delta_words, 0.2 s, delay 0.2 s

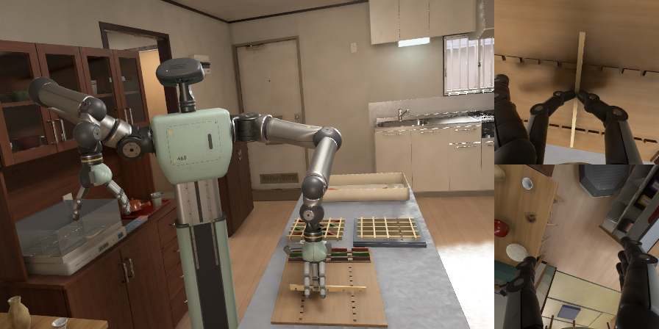R -474 331 1135, 0 100 0, 97 0 23, 126, tips 0 -75 145, 23 74 147, 0 74 147, -23 74 147. L 152 651 1157, -3 99 -11, 20 11 97, 0, tips 0 10 144, 23 -99 132, 0 -8 145, -23 -100 131. Base. Camera 687, -2 20 98, 99 11 0

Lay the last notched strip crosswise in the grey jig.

R left 1 tipaway 0 L right 31 up 41 away 28 ccw 7t500483491i500510508m500527484r500511508 B500500500
